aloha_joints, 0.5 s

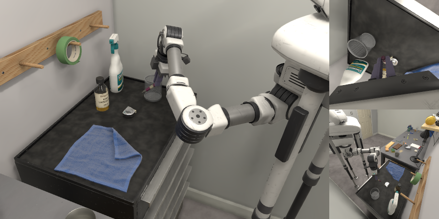R joints -84 88 68 114 94 98 80, 678 223 153, 28 6 -96, -91 32 -25, 10. Torso joints 621. Camera -157 828 754, 64 -50 -58, -59 -81 5
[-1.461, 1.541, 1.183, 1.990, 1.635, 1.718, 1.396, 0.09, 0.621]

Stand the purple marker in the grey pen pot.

[-1.320, 1.596, 1.150, 1.730, 1.413, 1.735, 1.177, 0.00, 0.618]
